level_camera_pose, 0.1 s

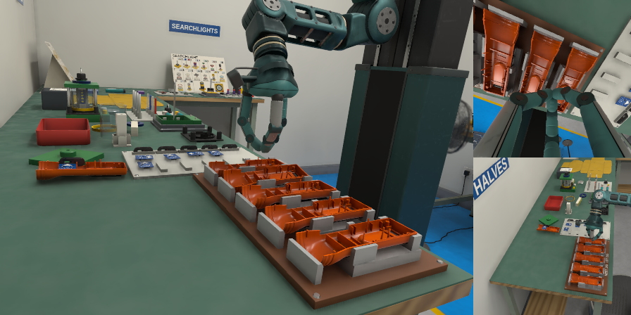R 63 142 612, 0 100 1, -27 -1 96, 0, tips 0 -7 151, 7 4 151, -7 4 151. Base. Camera 225, 2 27 96, 100 -8 0
R516536403500600501473499596000t500500500i500500500m500500500 B500500500

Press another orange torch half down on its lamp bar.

R519536396500600500473500596000t500504498i494496496m507496496
